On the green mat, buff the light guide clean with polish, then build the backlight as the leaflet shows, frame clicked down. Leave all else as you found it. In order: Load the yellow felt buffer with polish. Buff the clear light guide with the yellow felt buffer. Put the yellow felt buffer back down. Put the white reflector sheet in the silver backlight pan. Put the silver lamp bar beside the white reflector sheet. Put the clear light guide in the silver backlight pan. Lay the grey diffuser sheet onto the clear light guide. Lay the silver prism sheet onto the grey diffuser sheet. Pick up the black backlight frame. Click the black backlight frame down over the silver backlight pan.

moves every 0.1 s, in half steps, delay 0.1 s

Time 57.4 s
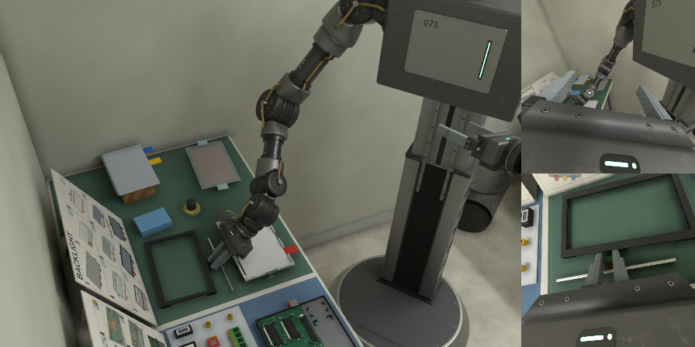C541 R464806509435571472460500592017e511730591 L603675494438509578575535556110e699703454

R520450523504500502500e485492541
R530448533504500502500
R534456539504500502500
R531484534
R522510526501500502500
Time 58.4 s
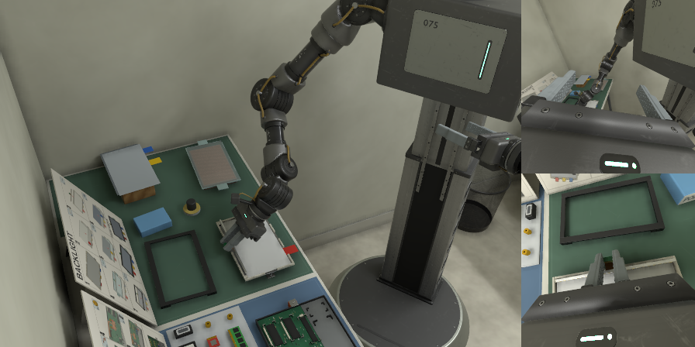C541 R473798519434571474460496591017e507727602 L603675494438509578575535556110e699703454

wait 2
R500502500
R500506500
R500510500
R502510499
R502506496
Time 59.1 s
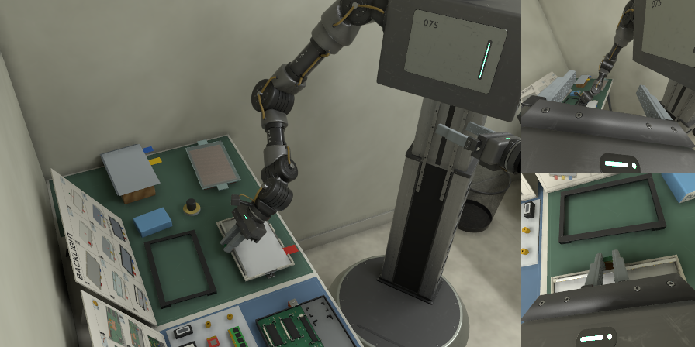C541 R473800519434571474460496591017e508728602 L603675494438509578575535556110e699703454

R502504496
R503506498499500498500
R502506499496500498500
R500506497495500496500
R499504498496498498500
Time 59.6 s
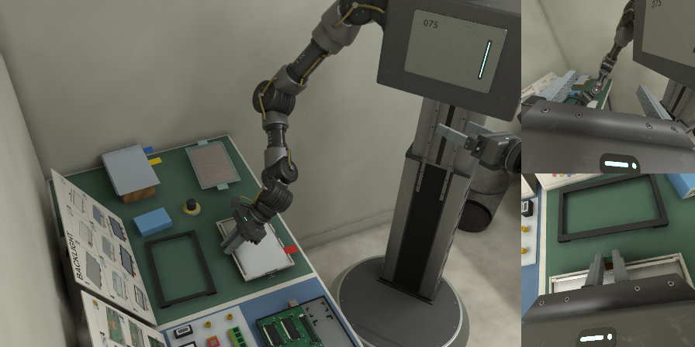C541 R473801518434571473460497592017e509728602 L603675495438509578575535556110e699703454

R496502498497500500500
R494502499
hold
R497500500500500500513
hold
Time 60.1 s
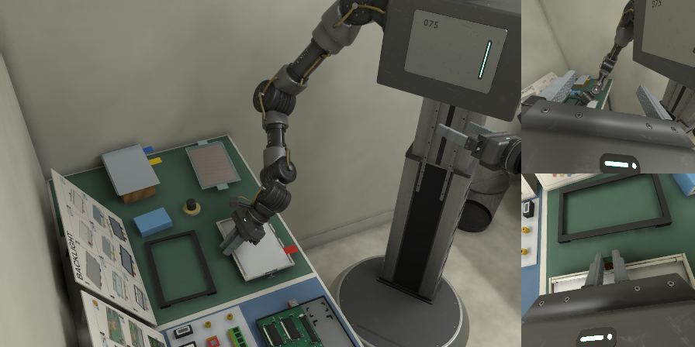C541 R473802518435571472460500591017e509728602 L603675494438509578575535556110e699703454

hold
hold
hold
R501500502
hold
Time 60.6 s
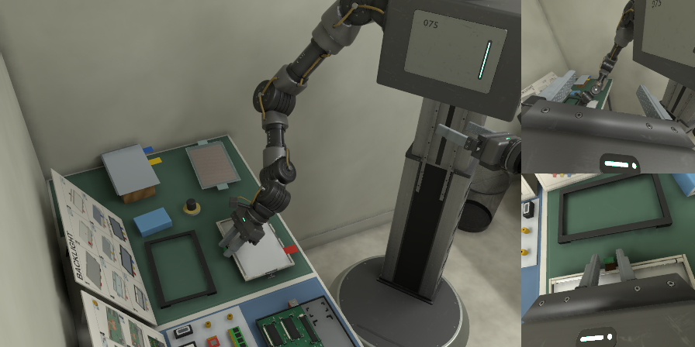C541 R472802518435571472460500591030e509728602 L603675494438509578575535556110e699703454

hold
R500500500
hold
R503492500
R504480502
R505462504
R508444504
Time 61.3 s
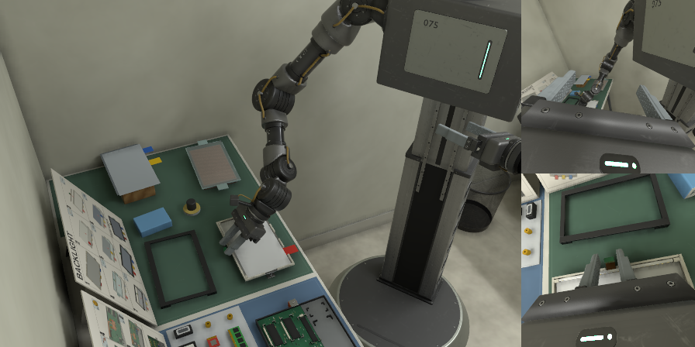C541 R473800518435571472459500591030e508728603 L603675494438509578575535556110e699703454

R515426496
R518416487
R523426463
R527446445
R530472430
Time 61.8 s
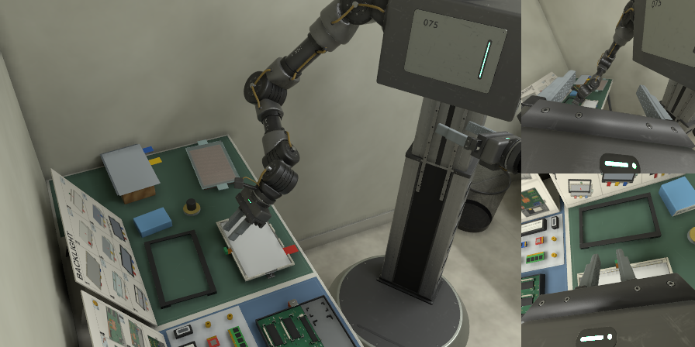C541 R477782516435571471460500591030e502723604 L603675495438509578575535556110e699703454

R528494427
R527506435
R523510450
R513508468
R508506481
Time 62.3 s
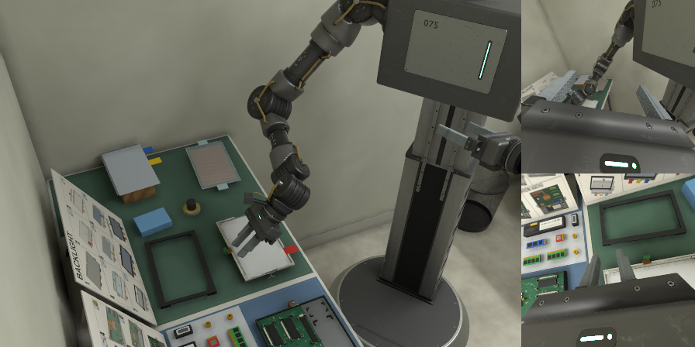C541 R484781498435571472460500591030e505725588 L603675494438509578575535556110e699703454

R504504492
R503502498
R500500500
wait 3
B500500500
B501500496
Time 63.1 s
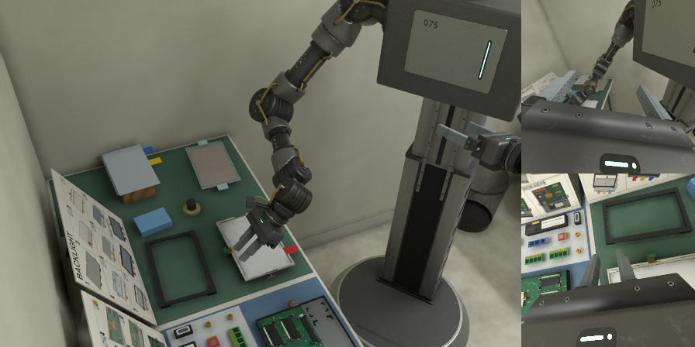C541 R485781496435571472460500591030e506725585 L603675494438509578575535556110e699703454

B505500488
B509500478
B513500472
B516500465
R496502501 B519499458
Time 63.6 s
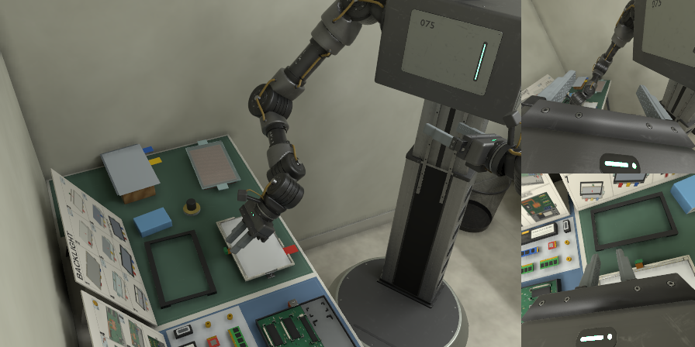C541 R477781504433571476466500594030e505725591 L595675494444509582579535550110e687703446

R500500503 L498500501 B523499449
B526499444
B527499441
B529499436
R498500501 B531499431
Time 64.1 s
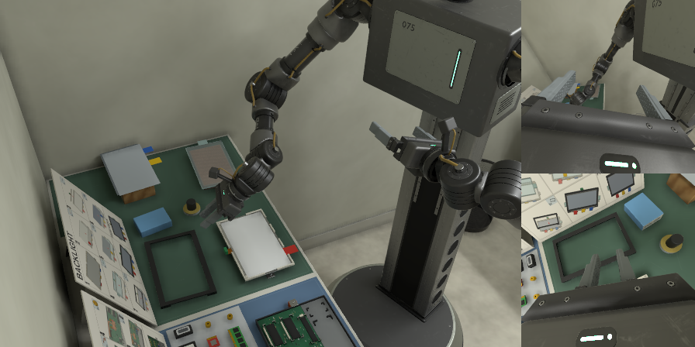C541 R456781530430571492488500599030e502725609 L568675494464509593588535531110e648703427

B532498427
B531498425
B532498425
B531498426
R501500502 B530498428
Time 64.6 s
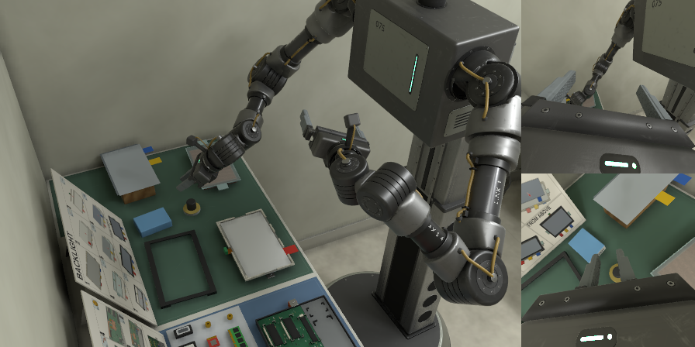C541 R437781570430571513518500598030e505725632 L533675502492509599594535504110e591703415

B529499431
B527499437
R502498499 B525499440
B522499447
B518499454
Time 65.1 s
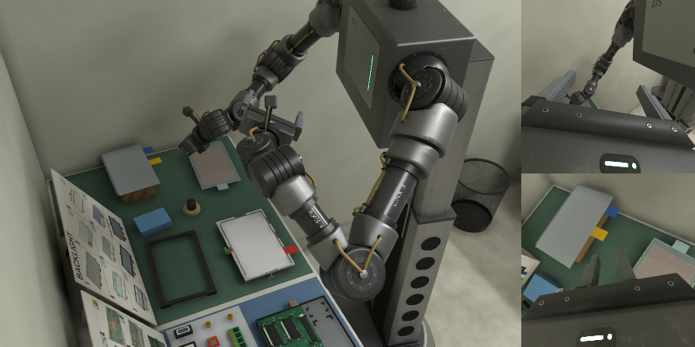C541 R431781609436571530543500590030e512725651 L506675518519509598591535479110e538703419

B515499461
R503496498 B512500469
B508500479
R500498497 B505500486
R500498497 L502500496 B501500490
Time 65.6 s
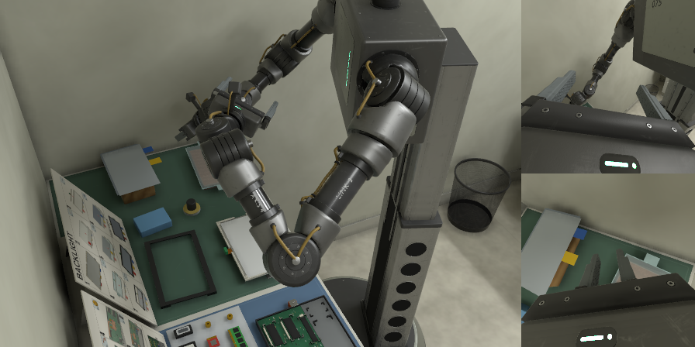C541 R431781628441571538554500584030e518725659 L494675529531509595588535468110e514703426

B500500483
R503498500 L504498499 B500500474
B500500474
hold
hold
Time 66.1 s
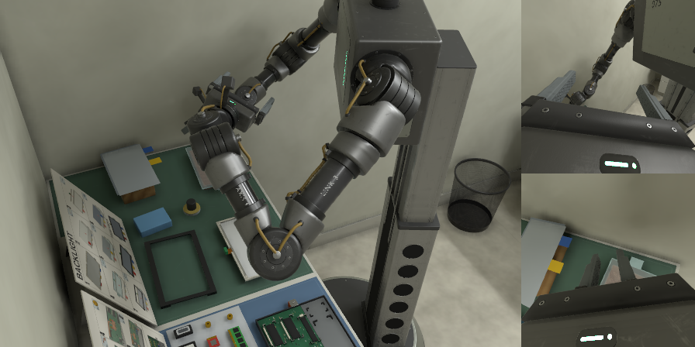C541 R436781638443571542560500580030e524725663 L493675534537509592586535462110e505703431

hold
R501498494
hold
hold
L499500506
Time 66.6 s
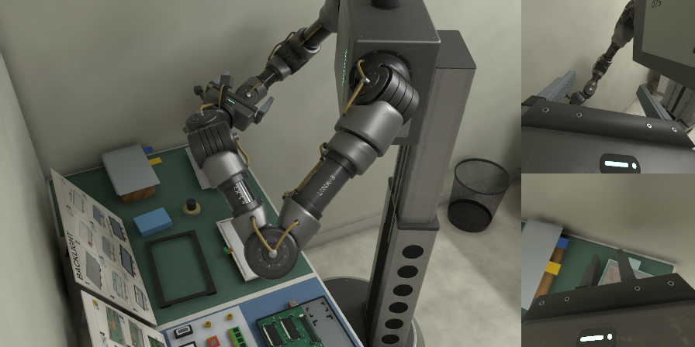C541 R437781638443571543560500580030e525725663 L493675534538509592585535462110e505703431

L496496511497498500500
L491492522496494501495
L482488543491490502500
L473494565487486500490
L466522578482482499500
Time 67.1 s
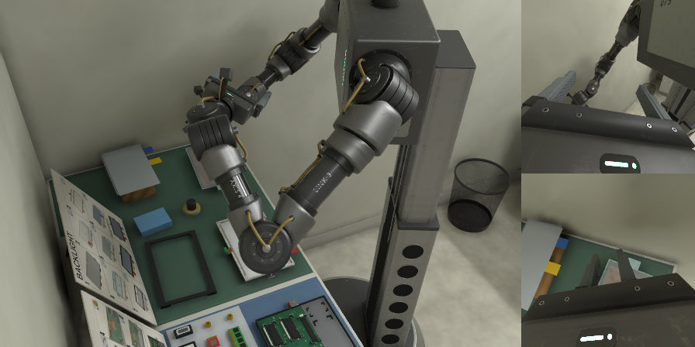C541 R437781638444571543560500580030e525725663 L491674539534512593587534464105e500702435

L464560579479478498495
L469590566478476497500
L475604551478476497494
L480612540478476497500
L480614537478476497495
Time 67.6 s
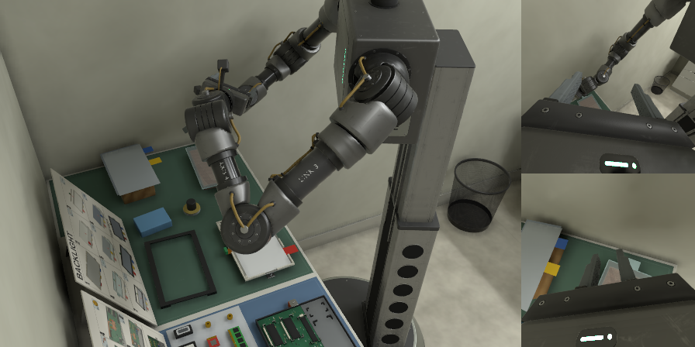C541 R436781639444571543560500580030e525725663 L483690558518528594593526474089e494705447

L480614537478476494500
L480616537478476494495
L481614534478476494500
L483614530478476494495
L484616529477476492500e526546545
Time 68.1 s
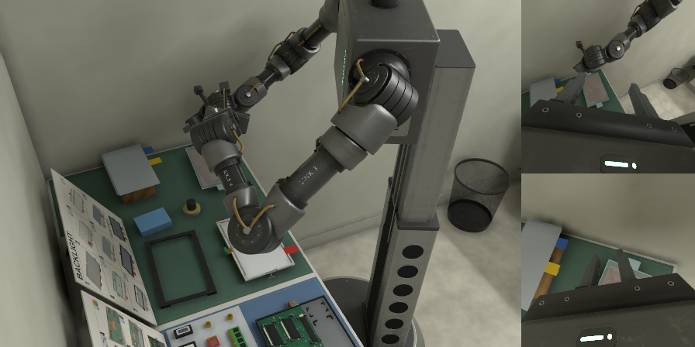C541 R436781639444571543560500580030e525725663 L478719568501546589598518490079e498716456

L484618529478476491495
L484618529478476491500
L485616526480476490494
L488620524480476490500
L488618521480476490495
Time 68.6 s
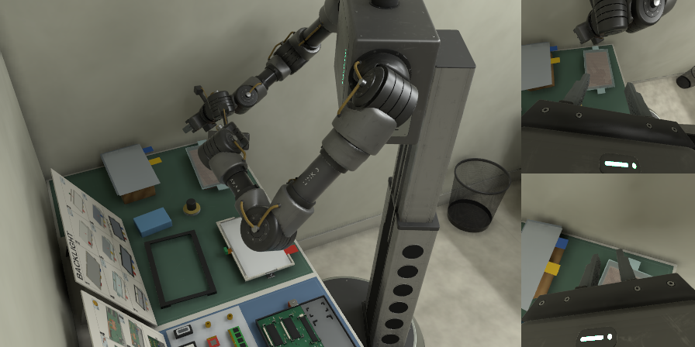C541 R436781639444571543560500580030e525725663 L474746575489560579599511505063e505726468

L490616523480476487500
L490614523480476487496e528528554
L488608521483478488500e527524552
R500500500 L492598519484480489500
L494580515488484491500
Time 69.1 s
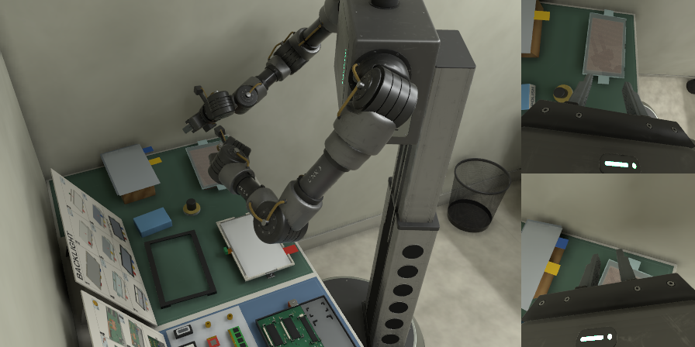C541 R436781639444571543560500580030e525725663 L471778582481575563597502526054e512733481

L496564511491488494500
L496544505
L498526504497496500497
L498512501500498500497
hold
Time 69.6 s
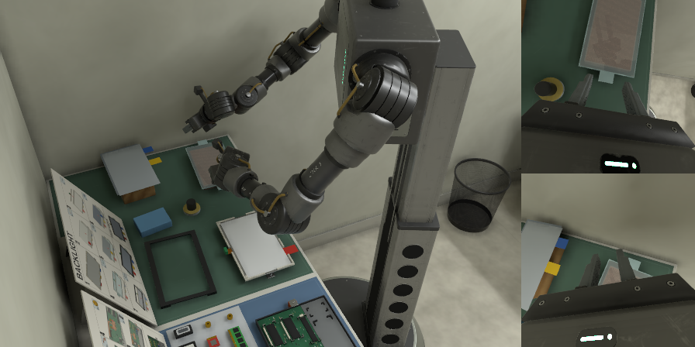C541 R436781638444571543560500580030e525725663 L469793585480580556594500534054e513734488

hold
hold
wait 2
L500508503
L498520504
L496536508
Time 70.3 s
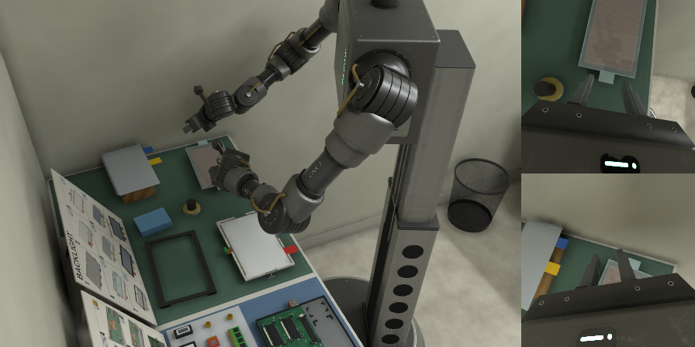C541 R436781638444571543560500580030e525725663 L469794585480580556594500534051e513735489

L496546511
L497544512
L497536510
L498526507
L498516504e490492507
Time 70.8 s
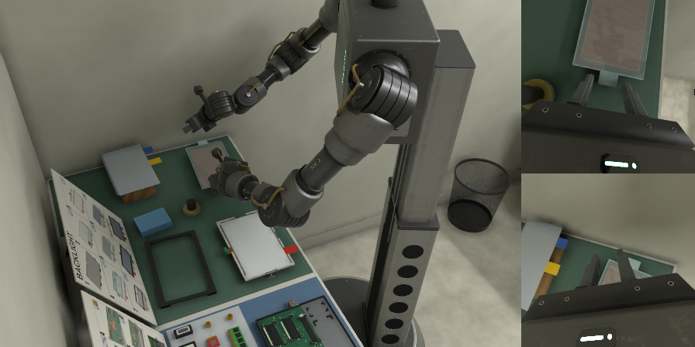C541 R436781639444571543560500580030e525725663 L468804588480580556594500534051e513734494

hold
hold
hold
L500500500500500500460
L500500500500500500460
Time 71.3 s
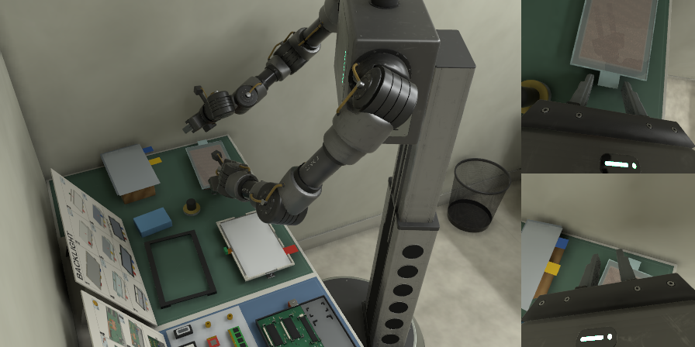C541 R436781638444571543560500580030e525725663 L468806588480580557594500534051e512733495

L500500500500500500460
L500500500500500500460
hold
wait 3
L500488500
L502476496
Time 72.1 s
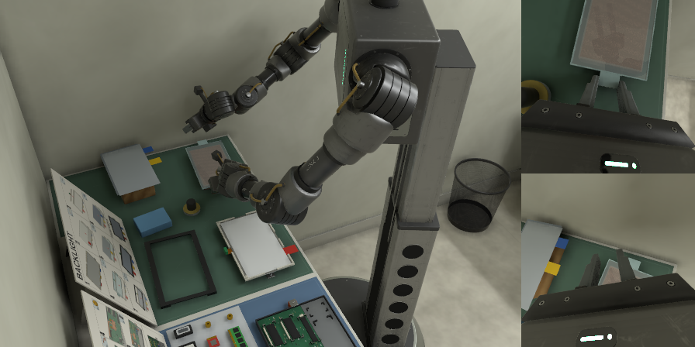C541 R436781638444571543560500580030e525725663 L468806588480580557594500534033e512733495

L508458481
L519448458
L529444436503500500500
L538448417503498500500
L545458407503498500500e538506397
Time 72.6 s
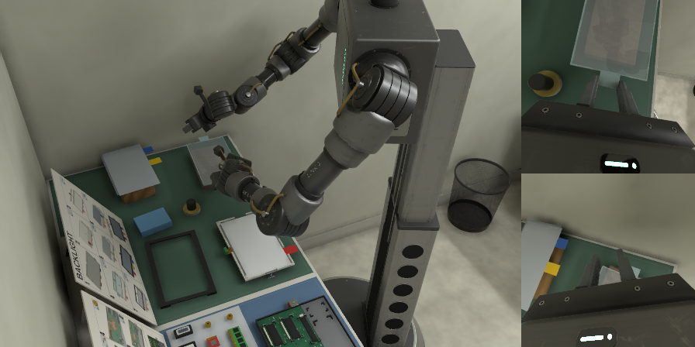C541 R436781639444571542560500580030e525725663 L471796580479580556594500534033e513734483

L546466401e542502396
L547476403
L546484401503498500500
L549490399
L548496397503498500500
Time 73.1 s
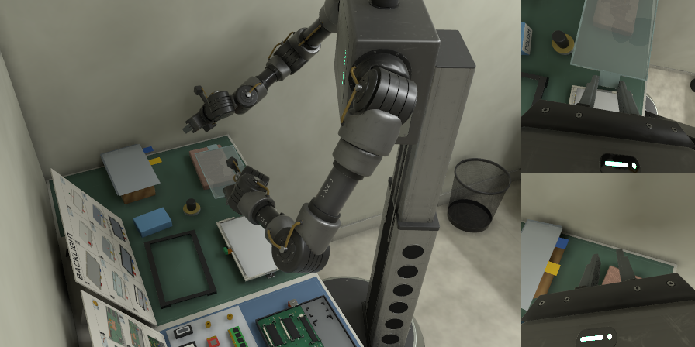C541 R436781639444571543560500580030e525725663 L482787555478579557593500536033e523734456

L548500397
L549504399502498499500
L547508400
L546514398501498502500
L546524401501498502500
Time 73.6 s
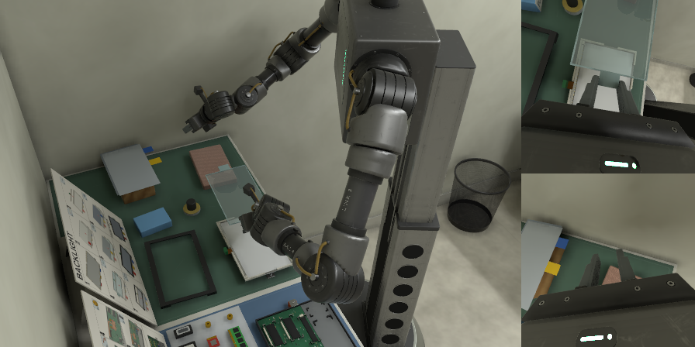C541 R436781638444571543560500580030e525725663 L495788528477579557593499538033e538725430

L545532404501498502500
L538538414
L534540425501498502500
L525538444
L521534457
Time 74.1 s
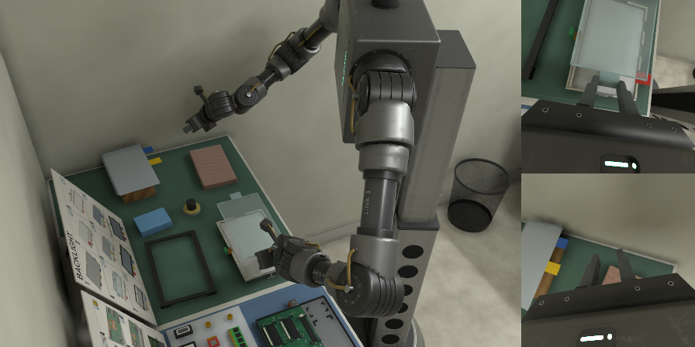C541 R437781638443571543560500580030e525725663 L505796504476578558592500539033e553714416

L510526477
L504520492
L500512500
L500506503
hold
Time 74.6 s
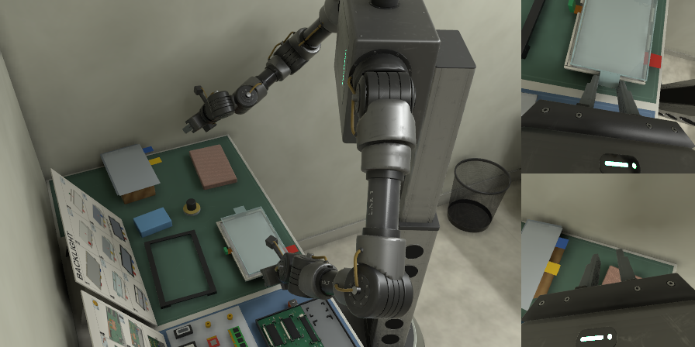C541 R436781638444571543560500580030e525725663 L508803498475578557592500539033e555714415

hold
L500498500503500500500
hold
hold
L500500500
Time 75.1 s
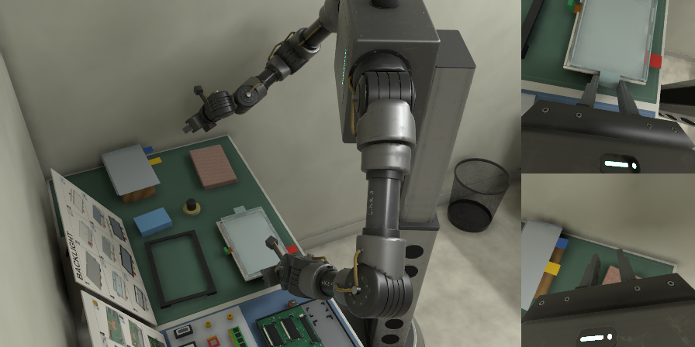C541 R436781638444571543560500580030e525725663 L508803498475578558592500539033e555714415

L500502500
L498506501
L498508501
L498510501500500500500
L500510500
L500508500499500498500
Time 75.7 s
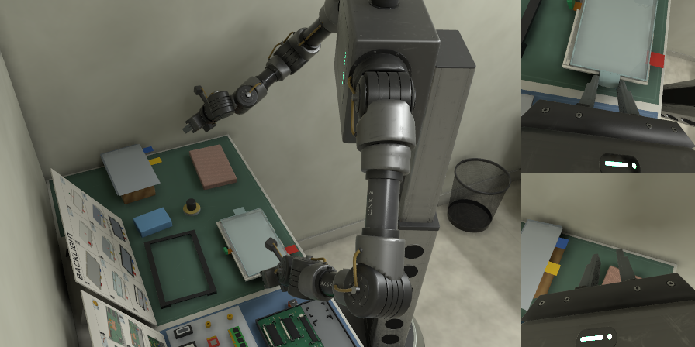C541 R436781638444571543560500580030e525725663 L507805498475578558592500539033e555715416

L500504500497500500500
L500500500497500500500
L500500500496500498513
L500500500
hold
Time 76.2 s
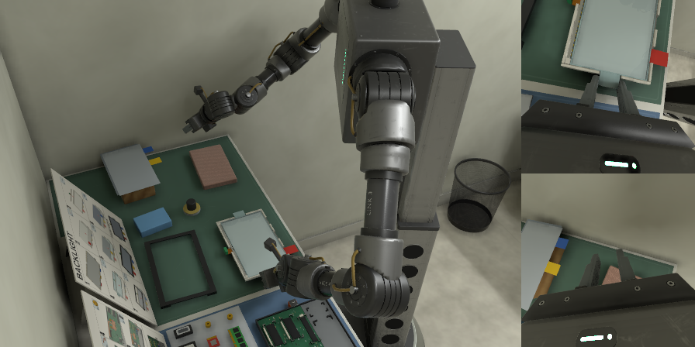C541 R436781638444571543560500580030e525725663 L507806498476580555592500539033e554716417

hold
hold
hold
R498498497500496500500 L502492499
R494496495499492498503 L502482499
R489494488498484497500 L502466496
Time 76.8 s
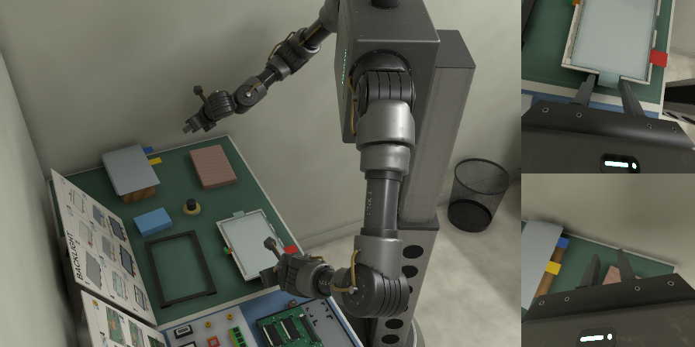C541 R436781638443571541559500581030e525725663 L507805498476580555592500539046e554715417

R483492480496476495500 L502454493
R478488474497470492500 L504440492
R474486469497466492503 L504436492
R473488468497462492500 L502450493
R472490469497462492500 L501468494
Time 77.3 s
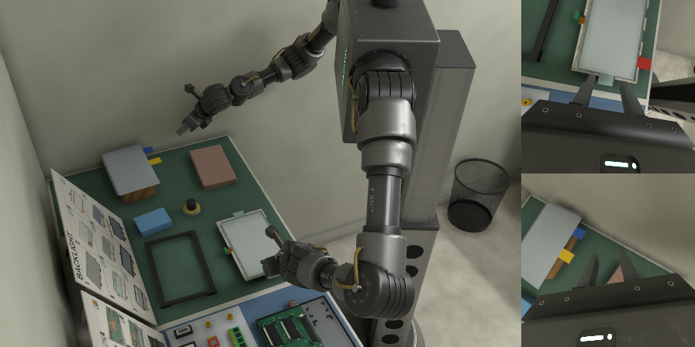C541 R431778632439575525537499593036e529729661 L508791497476580555592500539046e554708411

R473492468496462491500 L500486500
R473492468496462491504 L500494500
R473494468498462491500
R473494468498462491500 L500500500
R474498469500464490500e460488477
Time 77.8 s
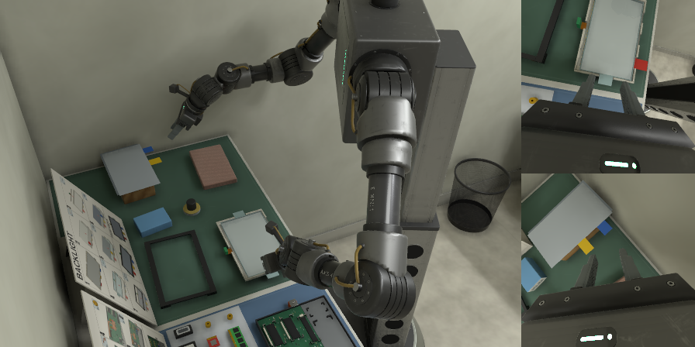C541 R423776624440580502503499600040e526731654 L508788496476580555592500539046e554705409

R473502468501462492504e456484478
R473506468501462492500
R476508468501464492500
R481510474501466492500
R483512478501470492500
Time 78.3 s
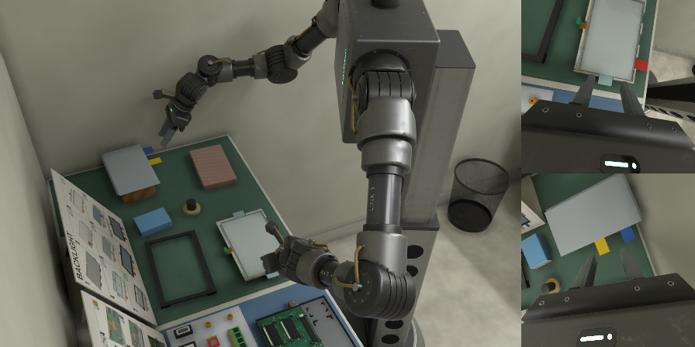C541 R417778616449585485470499595044e515726649 L508789496476580555592500539046e554705409

R485514484501476494500
R488516487502484496503
R492518493502492499500
R495516496
hold
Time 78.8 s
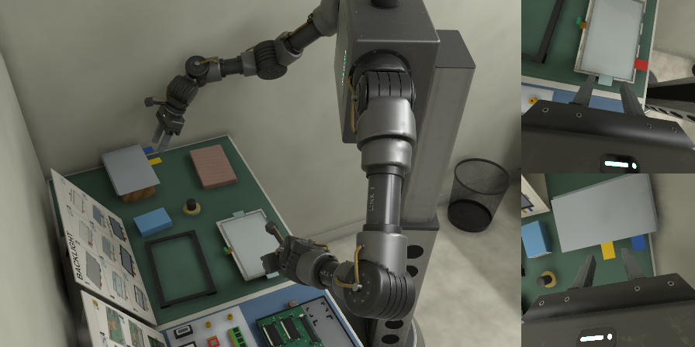C541 R413782612455587478456500590047e506720646 L508789496476580555592500539046e554705409

hold
hold
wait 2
R499510498
R495522496
R491538492
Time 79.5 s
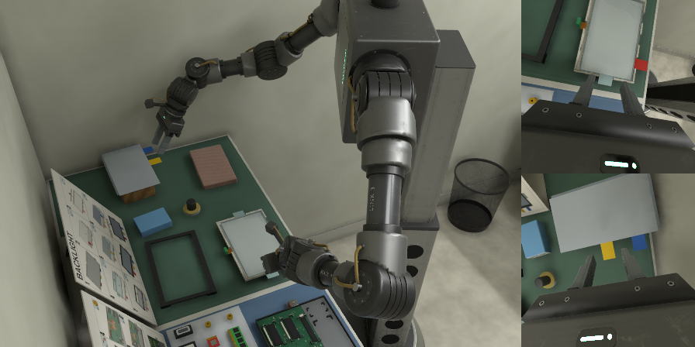C541 R413783612455587478456500590047e506720646 L508789496476580555592500539046e554705409

R490546490500498500500
R491546494
R492538496
R495526496
R497514500
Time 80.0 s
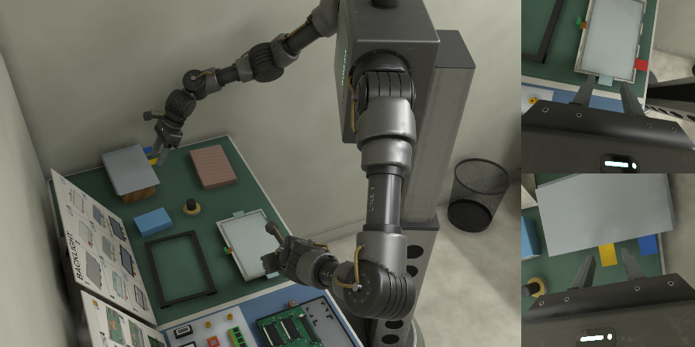C541 R411794610456587478455500589047e502719640 L508789496476580555592500539046e554705409

R500506500
R500502500
hold
R500500500500500500460
R500498500500500500460
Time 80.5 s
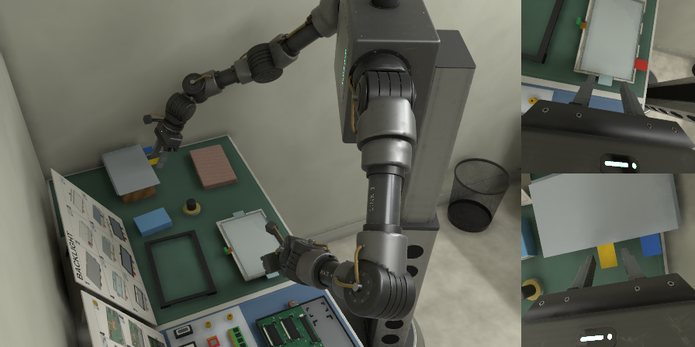C541 R410796610455587478455500589047e502719639 L508789496476580555592500539046e554705409

R500498500500500500460
R500500500500500500466
hold
R500500500
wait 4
R503490498
R508480494
